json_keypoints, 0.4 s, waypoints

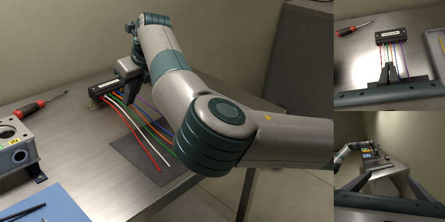R 578 -169 308, 18 93 -32, 97 -23 -12, 128. L 562 623 68, 40 11 -91, 27 -96 0, 4. Base. Camera -176 893 542, 74 -40 -55, -46 -89 3
{"right": {"points": [556.1, -280.0, 346.9, 506.7, -151.4, 316.7, 649.7, -185.7, 299.6]}, "left": {"points": [513.9, 609.0, 176.8, 565.7, 611.3, 67.9, 559.3, 634.1, 68.0]}, "base": [0.0, 0.0, 0.000]}

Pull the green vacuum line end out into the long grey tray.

{"right": {"points": [556.2, -280.0, 346.7, 506.8, -151.4, 316.6, 649.8, -185.7, 299.6]}, "left": {"points": [539.8, 617.3, 164.2, 591.9, 618.1, 55.4, 584.7, 644.0, 55.4]}, "base": [0.2, 0.0, 0.000]}
